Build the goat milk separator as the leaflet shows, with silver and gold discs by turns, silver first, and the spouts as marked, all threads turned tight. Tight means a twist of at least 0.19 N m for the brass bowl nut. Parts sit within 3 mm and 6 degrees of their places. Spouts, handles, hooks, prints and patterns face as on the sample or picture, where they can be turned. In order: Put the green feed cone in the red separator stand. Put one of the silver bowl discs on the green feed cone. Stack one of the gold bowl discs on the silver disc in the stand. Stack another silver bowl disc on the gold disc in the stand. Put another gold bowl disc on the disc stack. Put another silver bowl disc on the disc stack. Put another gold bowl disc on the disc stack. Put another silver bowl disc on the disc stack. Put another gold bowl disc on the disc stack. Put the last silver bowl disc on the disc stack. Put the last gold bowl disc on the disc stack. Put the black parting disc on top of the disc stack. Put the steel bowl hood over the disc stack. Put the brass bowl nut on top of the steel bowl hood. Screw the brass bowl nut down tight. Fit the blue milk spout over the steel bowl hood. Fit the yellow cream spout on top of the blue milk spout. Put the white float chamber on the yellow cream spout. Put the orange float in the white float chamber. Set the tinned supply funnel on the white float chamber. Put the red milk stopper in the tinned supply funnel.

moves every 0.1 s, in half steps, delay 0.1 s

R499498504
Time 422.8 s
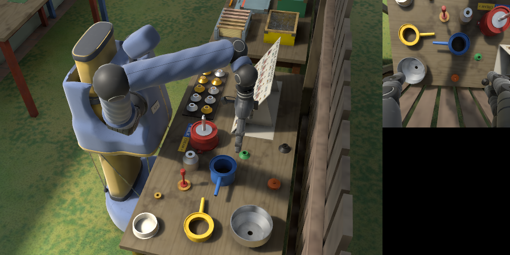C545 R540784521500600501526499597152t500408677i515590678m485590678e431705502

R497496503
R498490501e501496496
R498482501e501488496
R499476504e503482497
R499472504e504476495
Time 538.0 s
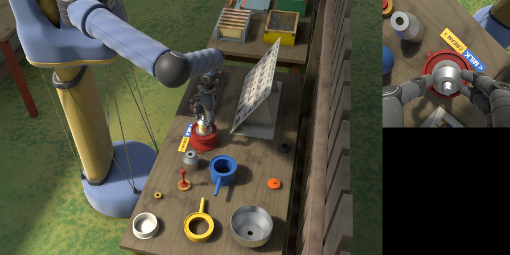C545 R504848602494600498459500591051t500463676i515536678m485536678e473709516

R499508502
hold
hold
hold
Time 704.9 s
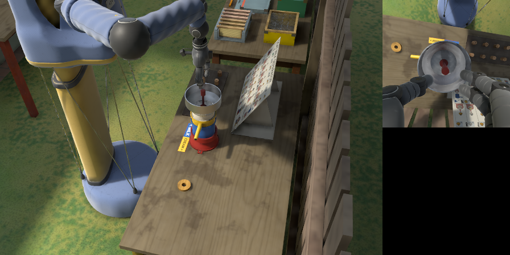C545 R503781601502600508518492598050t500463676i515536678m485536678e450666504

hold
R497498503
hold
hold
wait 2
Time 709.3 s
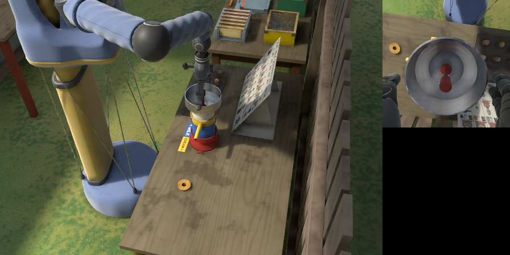C545 R504804602500600500519500598152t500403674i515595676m485595676e465674512

Rt500503502i500494502m500495502
Rm500499500
Ri500499501m500501500
Rt500508503i500495502m500496502
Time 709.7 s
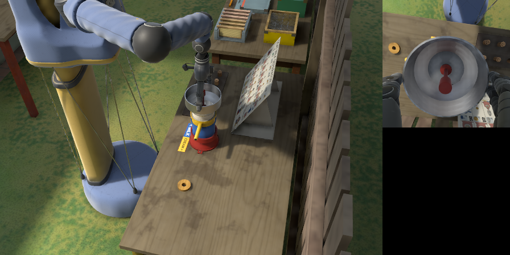C545 R504804602500600500519500598152t500405675i515591678m485592677e464675512

Rt500517505i500488504m500488504
Rt500523507i500481506m500481506
Rm500483505
Rt500526508i500478505m500480506
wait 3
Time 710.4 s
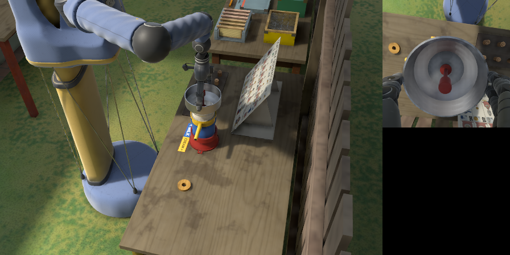C545 R504804601500600500519500598152t500407676i515588678m485589678e465675512

R497498503
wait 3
R498496501
R497494503
hold
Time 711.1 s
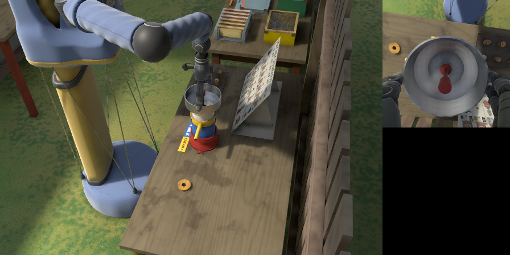C545 R503804601500600500519500598152t500407676i515588678m485589678e464675512

R498494506
R500496508
hold
R498498506
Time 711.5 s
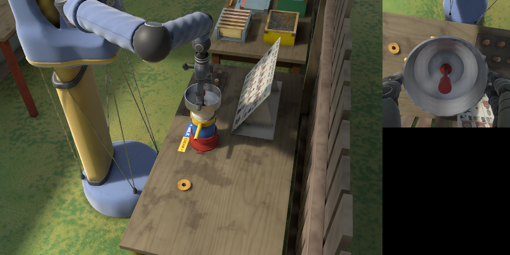C545 R504804602500600500519500598152t500407676i515588678m485589678e465674512

R497500503
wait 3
Rt500513505i500490503m500491503
Rt500501500i500500501m500500501
Rt500499499i500501500m500502500
Rt500497499i500502500m500502499
